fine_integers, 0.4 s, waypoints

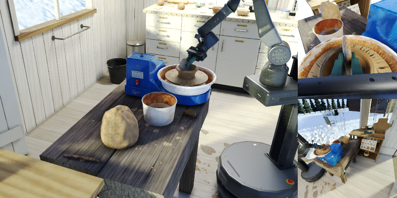R 554 -129 200, 80 37 -47, 42 -91 -1, 14. Base. Camera 1151 1326 801, -23 -85 -47, -97 25 1
55354,-12866,19971,-24566,-5356,-14747,1419,0,0,0

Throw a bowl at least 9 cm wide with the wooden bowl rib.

55584,-12874,19849,-24638,-5314,-14820,0,-3,1,0
